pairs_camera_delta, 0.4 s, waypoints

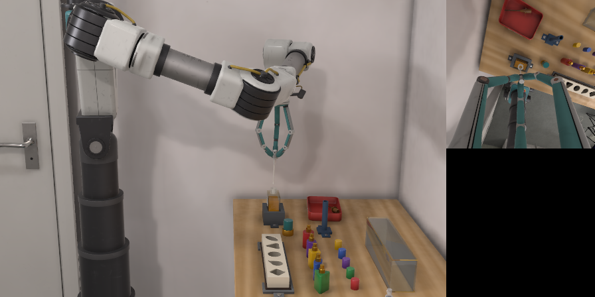R 151 12 1767, -1 97 26, -17 26 -95, 8, tips 0 -9 199, 10 6 199, -9 5 199. Base. Camera 684, 0 -97 -26

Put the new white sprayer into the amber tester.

position x=+1 y=+31 z=+8 rotation rx=+0.0 ry=+0.1 rz=-0.4 grip=-8 thumb thumb_x=+0 thumb_y=+9 thumb_z=-3 index index_x=-13 index_y=-7 index_z=-5 middle middle_x=+13 middle_y=-6 middle_z=-5 | base forward=+0 left=+0 turn_left=+0.0
